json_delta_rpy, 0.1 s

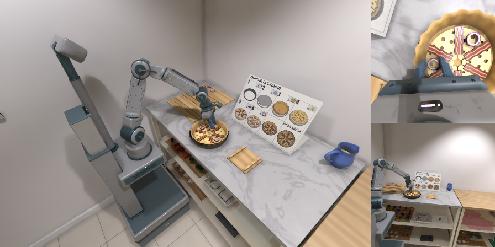R 492 -236 32, 15 -25 -96, -86 -51 0, 37. Base. Camera -109 -882 820, 40 64 -65, 80 -60 -10

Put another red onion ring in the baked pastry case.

{"arm": {"position": {"x": 0.0, "y": 0.2, "z": 12.0}, "grip": 0.43}}
